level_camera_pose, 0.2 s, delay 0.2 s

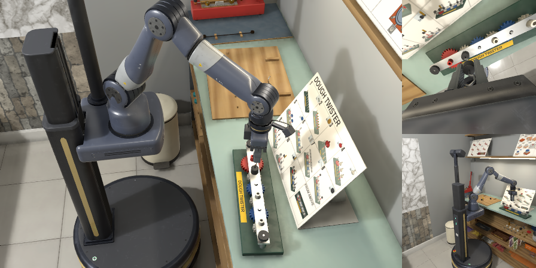R 152 1002 900, 0 100 0, -15 0 -99, 24. Base. Camera 1162, -1 71 70, 100 2 0
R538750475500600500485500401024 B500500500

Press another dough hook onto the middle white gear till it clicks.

R538760455500600499504499400000
